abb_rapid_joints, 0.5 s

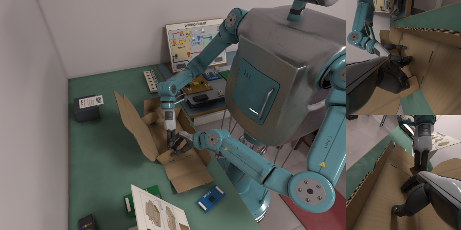R joints 23 29 -35 102 54 -67 -34, 417 -114 17, 0 1 -100, 37 93 1, 51, tips 16 14 124, 21 80 126, 5 80 125. L joints 50 32 -81 108 19 -38 -19, 457 2 63, 67 -5 -74, 7 100 -1, 0, tips 13 -39 124, 20 -52 125, 4 -53 124. Torso joints 329. Base. Camera 662 467 728, -29 -68 -67, -92 39 1
T_ROB_R: MoveAbsJ [23.1,29.0,-35.1,101.8,53.9,-66.7,-34.4], vmax, fine, tool0;
T_ROB_R: g_MoveTo 50.8;
T_ROB_R: Set_thumb [16.3,14.3,124.4];
T_ROB_R: Set_index [21.1,79.8,125.6];
T_ROB_R: Set_middle [4.6,80.4,125.3];
T_ROB_L: MoveAbsJ [49.7,31.8,-80.9,107.6,18.5,-37.7,-18.9], vmax, fine, tool0;
T_ROB_L: g_MoveTo 0.0;
T_ROB_L: Set_thumb [13.1,-39.0,124.1];
T_ROB_L: Set_index [20.3,-52.4,125.4];
T_ROB_L: Set_middle [3.8,-52.8,124.5];
Set_torso [329.4];
Set_base [0.0,0.0,0.0];

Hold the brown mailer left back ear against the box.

T_ROB_R: MoveAbsJ [22.6,28.9,-35.2,100.3,54.1,-65.5,-35.7], vmax, fine, tool0;
T_ROB_R: g_MoveTo 47.9;
T_ROB_R: Set_thumb [12.0,17.2,124.5];
T_ROB_R: Set_index [21.2,79.9,125.7];
T_ROB_R: Set_middle [3.7,80.9,126.3];
T_ROB_L: MoveAbsJ [42.2,31.6,-79.2,107.9,7.0,-36.8,-17.1], vmax, fine, tool0;
T_ROB_L: g_MoveTo 0.5;
T_ROB_L: Set_thumb [17.2,-51.0,120.1];
T_ROB_L: Set_index [19.9,-43.8,122.0];
T_ROB_L: Set_middle [3.8,-51.8,123.5];
Set_base [0.2,0.1,0.0];
